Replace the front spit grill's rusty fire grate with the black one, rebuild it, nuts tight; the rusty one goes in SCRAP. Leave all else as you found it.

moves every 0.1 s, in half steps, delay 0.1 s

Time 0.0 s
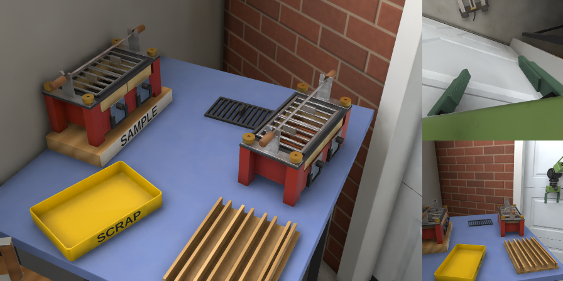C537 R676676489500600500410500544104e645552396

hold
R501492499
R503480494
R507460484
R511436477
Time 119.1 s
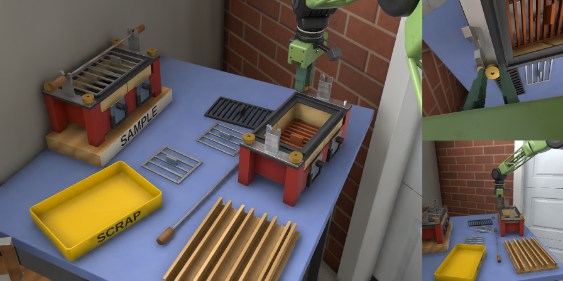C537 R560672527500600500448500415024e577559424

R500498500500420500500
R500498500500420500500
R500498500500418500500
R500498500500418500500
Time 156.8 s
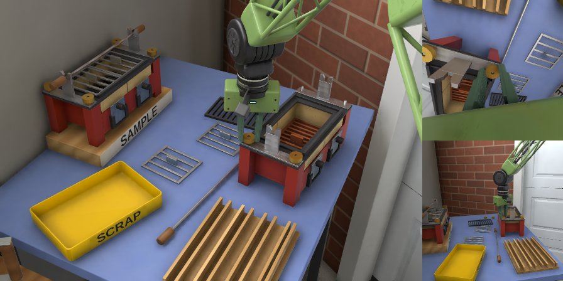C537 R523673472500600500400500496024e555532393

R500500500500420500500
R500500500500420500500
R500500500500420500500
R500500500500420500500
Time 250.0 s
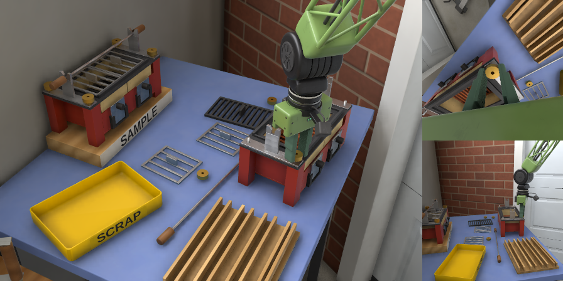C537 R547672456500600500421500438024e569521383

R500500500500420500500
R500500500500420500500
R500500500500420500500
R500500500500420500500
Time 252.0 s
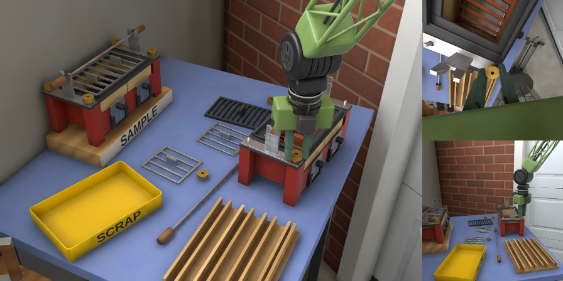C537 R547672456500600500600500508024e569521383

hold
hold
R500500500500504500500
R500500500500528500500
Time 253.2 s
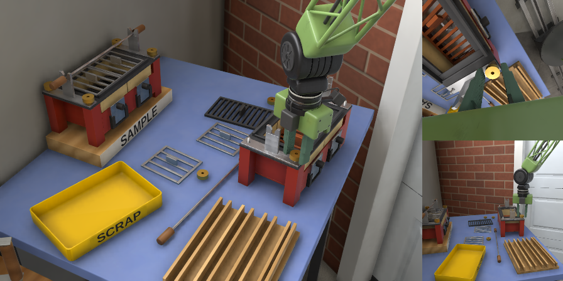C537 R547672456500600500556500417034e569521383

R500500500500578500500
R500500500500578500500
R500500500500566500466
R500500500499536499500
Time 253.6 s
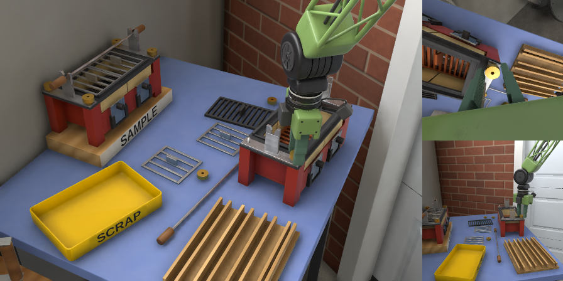C537 R547672456500600500501500400033e569521383

hold
R500500500500500500500
hold
hold
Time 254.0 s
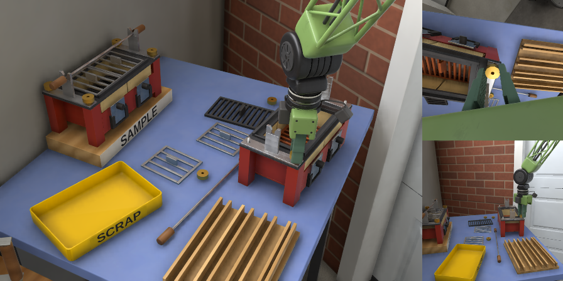C537 R547672456500600500491500400025e569522384

R500500500500486500500
R500498500500454500500
R500496500500430500500
R500494500500422500500
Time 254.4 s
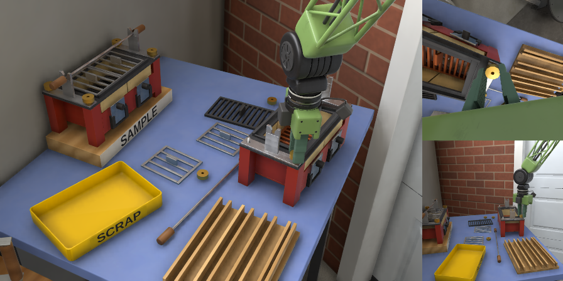C537 R547672456500600500515500401025e569522384

R500492500500420500500
R500496500500436500500
R500500500500470500500
hold
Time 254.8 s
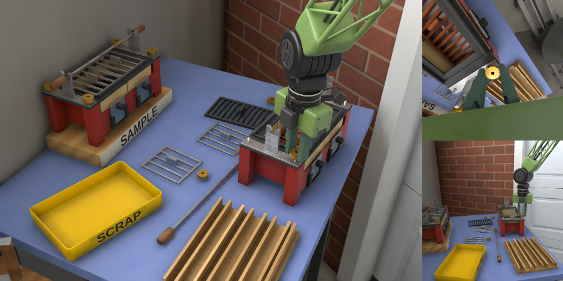C537 R547671456500600500561500421025e569521383

hold
R500486500
R500468500
R499448499500508500500
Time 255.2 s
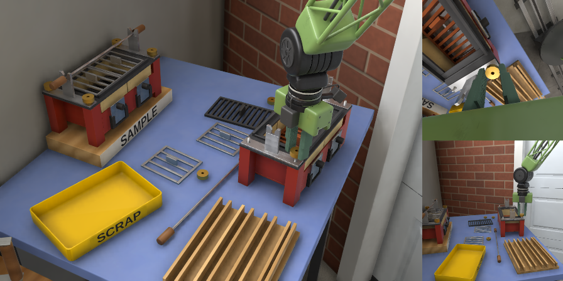C537 R547669456500600500561500421025e569521382

R494436500500518500500
R472432504500530500500
R446440504500542500500
R418468508500548500500
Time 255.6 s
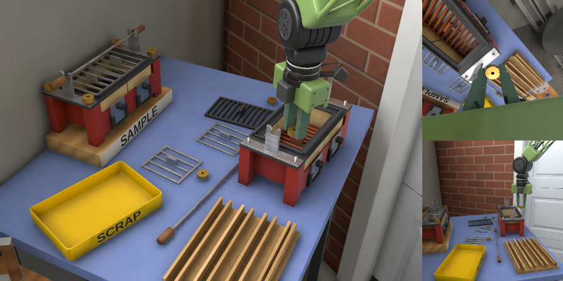C537 R544656456500600500550500413025e570516375

R401496508500548500500
R403534510500546500500
R414562509501546501500
R424576508501546501500
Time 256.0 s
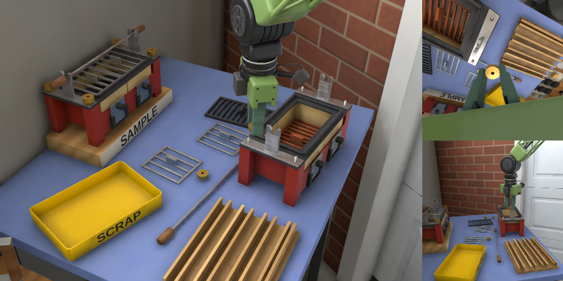C537 R525655458501600500516500401025e560519376

R425580506500546500500
R427582505500548500500
R427582505501548501500
R428582506501546501500
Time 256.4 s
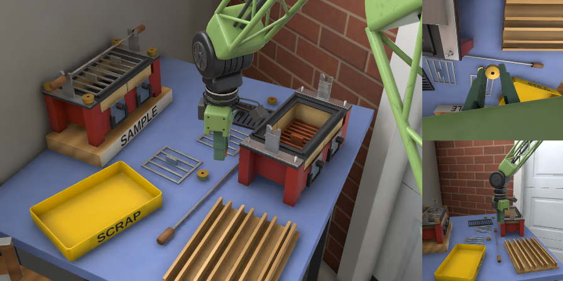C537 R508673459501600500480500402025e546530385

R429580508501546501500
R432578505499544501500
R441570504500540500500
R462554502501528501500
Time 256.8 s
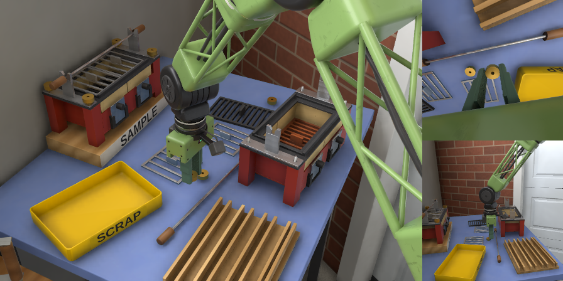C537 R490693461501600499444500417025e533543394

R482536502501518501500
R496514502
R497506500
hold
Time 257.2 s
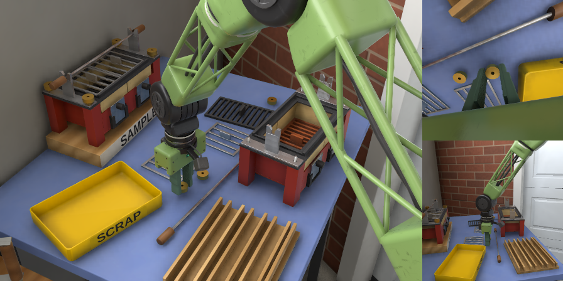C537 R486700461500600500435500424025e528549397

hold
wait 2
R500506500
R500514500
R500516500
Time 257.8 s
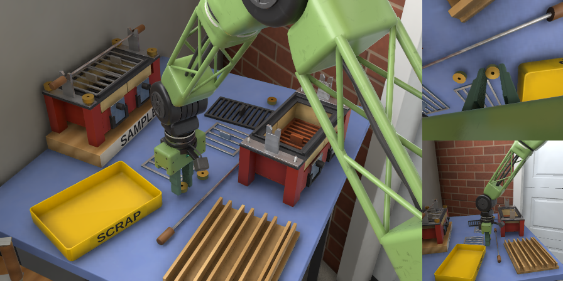C537 R486699461500600500435500424025e527550397

R500514500
R499508501
hold
hold
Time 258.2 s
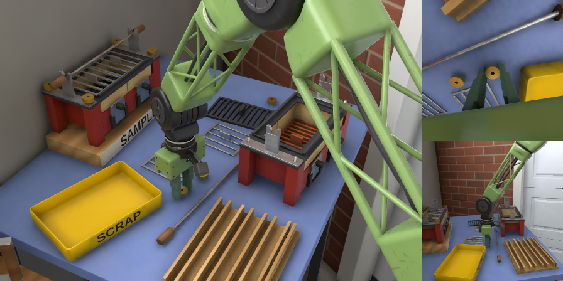C537 R486703461500600500435500424025e527551398

R500502500500502500510
R500502500500502500509
hold
hold
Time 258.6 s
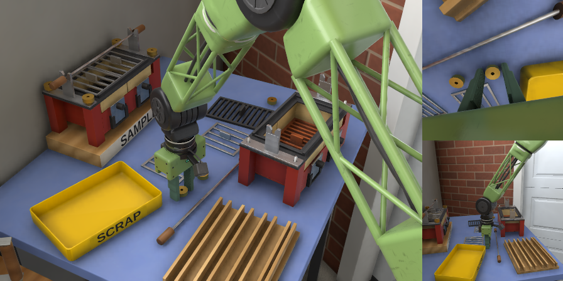C537 R486703461500600500434500425035e527552398

hold
hold
R500486500
R503470500500498500497
R518450501
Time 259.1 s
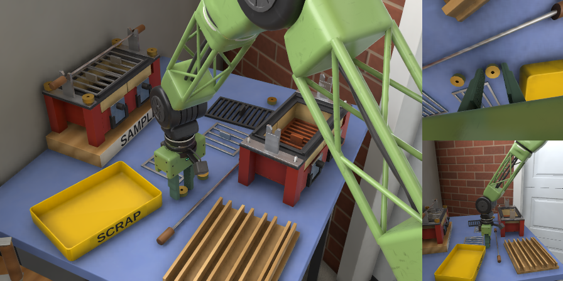C537 R486701461500600500435500424034e527551398

R538436503500498500495
R555424503
R562418504500496500496
R565418504500494500500
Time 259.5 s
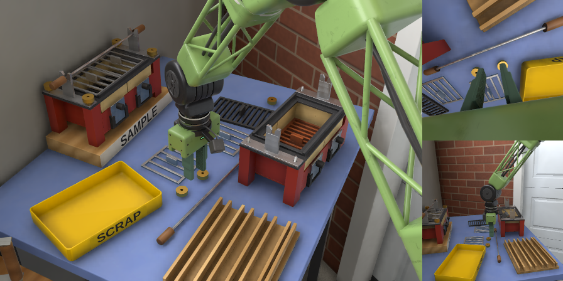C537 R496686462500600500436500423027e535542393

R567418502500496500496
R567418502499496499500
R568420504499496499500
R572428505500496500500
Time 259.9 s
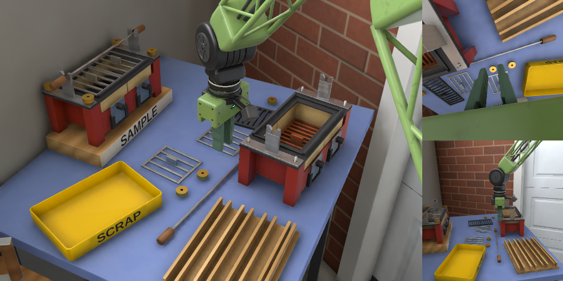C537 R510668463500600500439500421021e548530386

R578436505500494500497
R584456505
R581478505499496499500
R561492505500496500500
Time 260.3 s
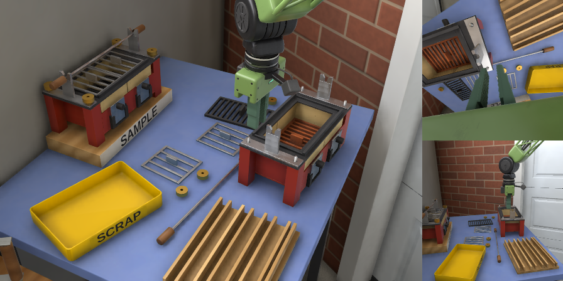C537 R528656464500600500442500419018e560521380

R537498502500496500500
R517500500
hold
hold
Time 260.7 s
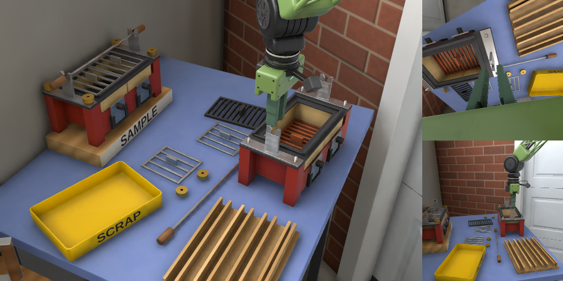C537 R535655464499600500444500417018e566519379

hold
hold
R500514500
R500530500
R500548500
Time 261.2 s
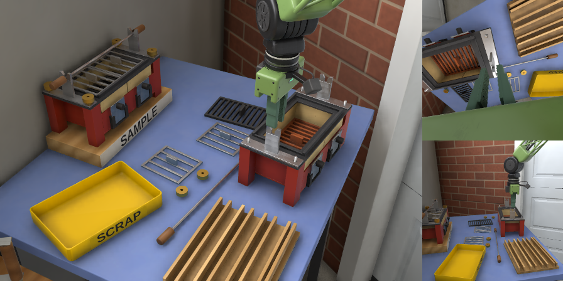C537 R535657464500600500444500417018e565520380

R500556500
R500546500
R500530500
R500514500
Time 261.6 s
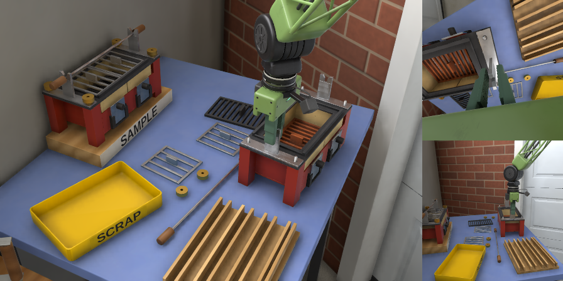C537 R535667464500600500444500417018e563524385

hold
hold
R500498500500500500482
hold
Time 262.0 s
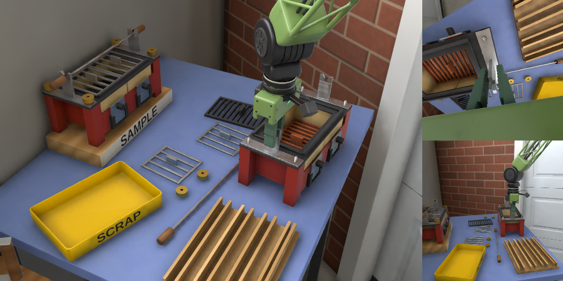C537 R535669464500600500444500417018e563525386

hold
hold
hold
hold
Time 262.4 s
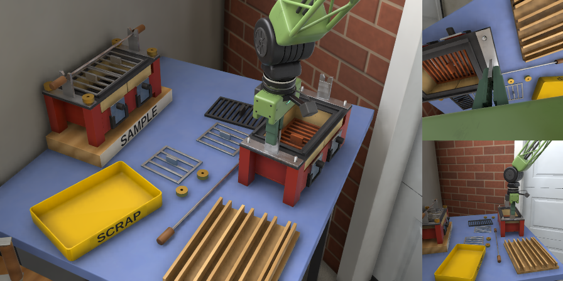C537 R535669464500600500444500417006e563525386

hold
hold
R500488500
R500474500
R500460500
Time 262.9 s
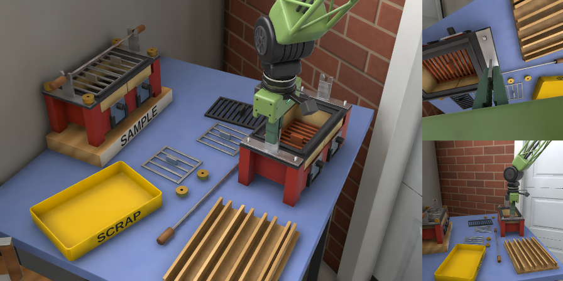C537 R535667464500600500444500417005e563525386

R499454501
R486460512
R471472525
R452492545
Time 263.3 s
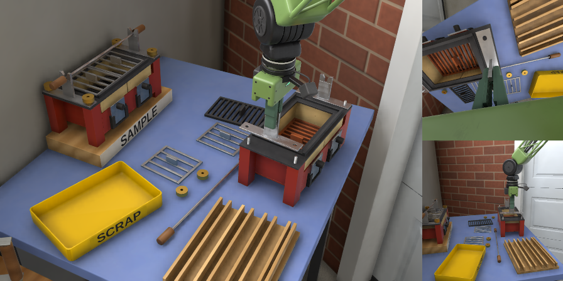C537 R533658466500600500443500418005e564522382

R435506560
R425514567
R427512566
R428516564
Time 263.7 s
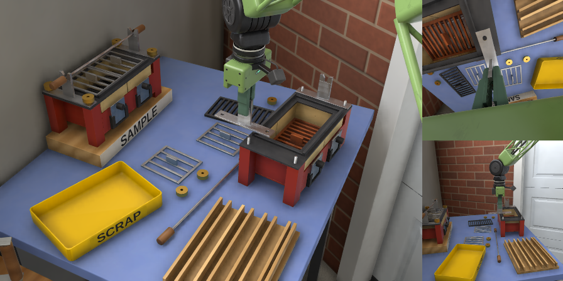C537 R521659477500600499444499417005e556530390

R430530563
R442552555
R453572544
R465586531
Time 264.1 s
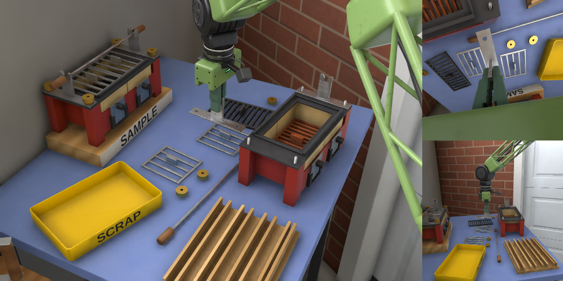C537 R505668492500600499444500417005e547543401

R475592523
R481586520
R482576516
R489554509
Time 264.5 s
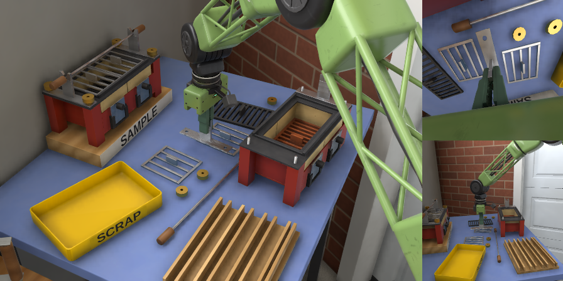C537 R499688497500600500443500417005e540557411

R496532504
R500512500
hold
hold
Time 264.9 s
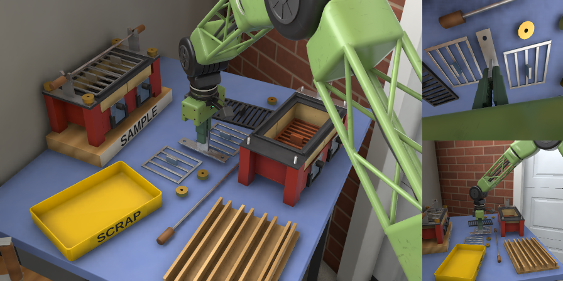C537 R498694498500600500444500417005e538562414

R500498500
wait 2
R500506500
R499512501
R499516501
R500512500
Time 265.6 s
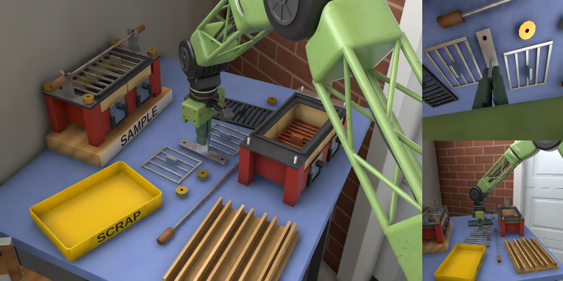C537 R498696498500600500444500417005e538563414

R500506500
hold
hold
R500502500500500500510
R500502500500500500509
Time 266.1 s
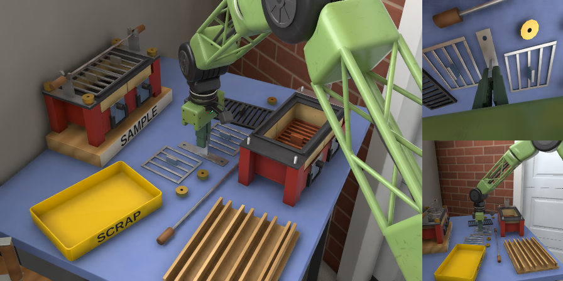C537 R498697498500600500444500417005e537564415

hold
hold
hold
hold
R500488500
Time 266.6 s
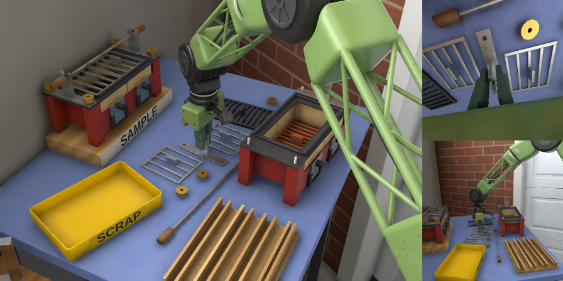C537 R498698498500600500444500417015e537564415

R500474500
R500456500
R503444500
R514434502
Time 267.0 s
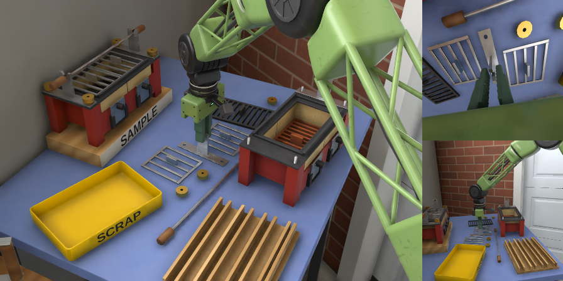C537 R498691498500600500444500417015e538561413

R530430509
R557438515
R578450522
R588456523
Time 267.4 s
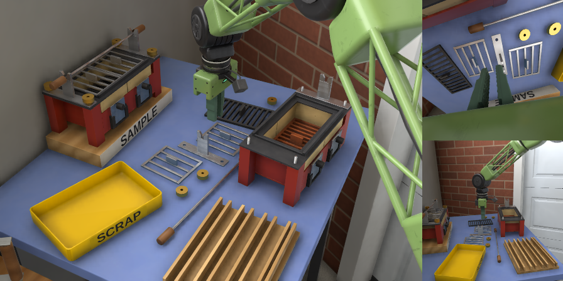C537 R505678500500600500444500417015e544554410

R590460524
R590458524
R590460524
R590462524
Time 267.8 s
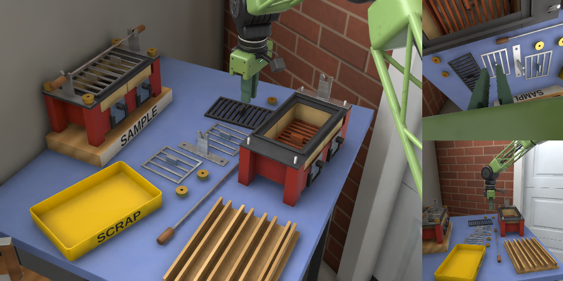C537 R527667506500600500443500417015e557548410

R590460524501500499503
R590458524
R590460524
R591466526
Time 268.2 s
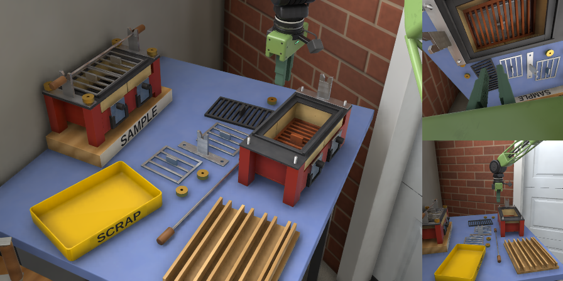C537 R544659511500600501444500417018e569544410

R591470526
R587482524
R577496520
R553510514
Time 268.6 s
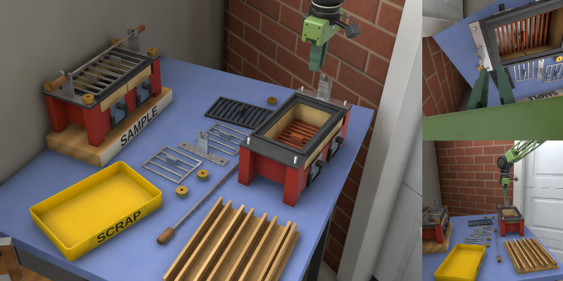C537 R567653517500600501444500417018e580543411

R529514508
R510512504
hold
hold
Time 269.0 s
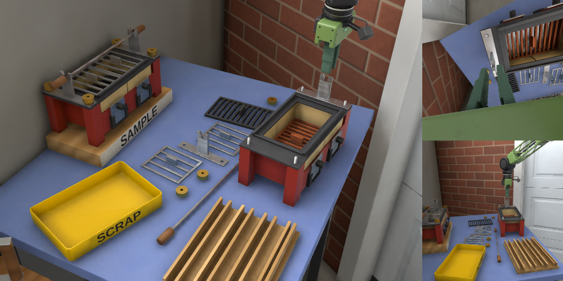C537 R572655518500600501444500417018e584545413

hold
hold
R499512499
R499528499497500500500
R499548501
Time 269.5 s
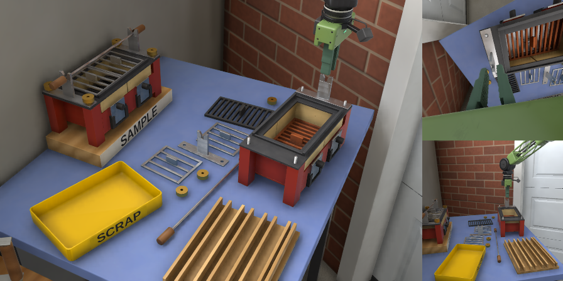C537 R572657518500600500444500417018e584545413

R500558500500500500500
R500548497
R500530500
R500514500
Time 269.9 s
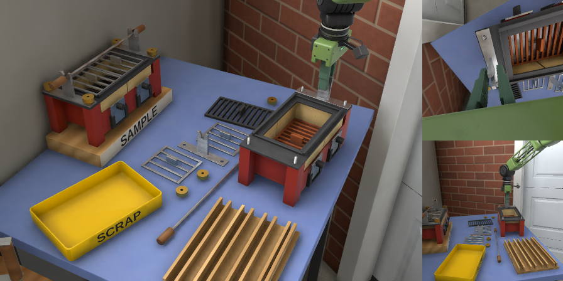C537 R572667518500600500444500417018e584549417

R500504500
hold
R500500500500500500482
hold
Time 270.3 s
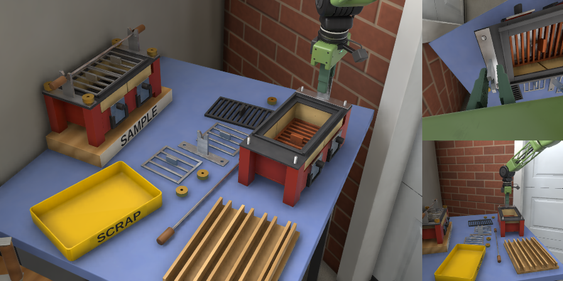C537 R572669518500600500444500417018e584550418

hold
hold
hold
hold
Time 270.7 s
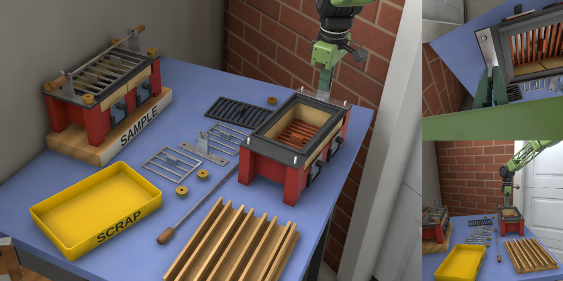C537 R572669518500600500444500417006e584550417

hold
hold
R500488500
R500476500
R500460500
